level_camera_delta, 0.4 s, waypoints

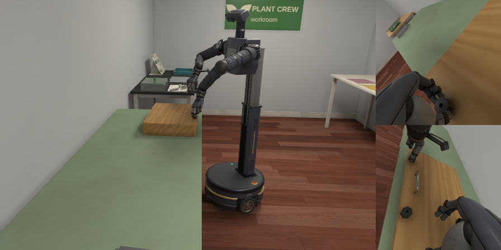R 55 566 2467, 0 100 0, -54 0 -84, 61, tips 15 9 125, 23 85 126, 6 85 125, -10 40 66, -21 39 60. L 65 671 2110, 1 100 -1, 37 0 93, 24, tips 21 -26 124, 23 -66 125, 5 -63 125, -10 -43 55, -22 -42 51. Base. Camera 1588, 1 33 94, 100 -2 0

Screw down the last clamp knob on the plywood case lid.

R499500500500500500501t500500500i500500500m500500500r500500499l500500500 L497500501500502501505t500503500i500497500m500496500r500500500l500500500 B500500500
